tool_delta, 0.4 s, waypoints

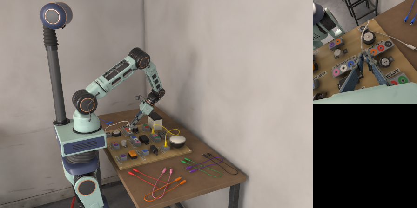R -166 787 1732, -61 79 -10, -16 0 99, 11. Base. Camera 873, 0 35 94, 100 1 0

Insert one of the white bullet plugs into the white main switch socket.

R492500510500502500489 B500500500
